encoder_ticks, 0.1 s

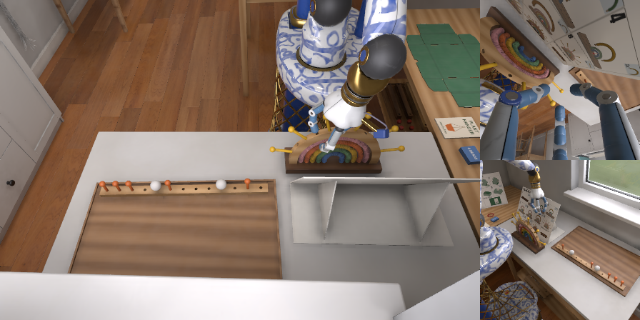R joints -11 20 -12 111 -9 58 76, 444 -40 249, -13 -20 -97, 34 -93 15, 38, tips 0 -27 147, 23 13 147, -24 13 147. Torso joints 566. Base. Camera 945 -198 836, -59 -6 -81, -4 100 -4
1919,2270,1915,3307,1944,2710,2912,38,0,-27,147,23,13,147,-24,13,147,566,0,0,2048

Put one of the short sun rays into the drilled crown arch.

2004,2293,1889,3303,2005,2667,2866,38,0,-26,147,23,13,147,-24,14,147,566,0,0,2048
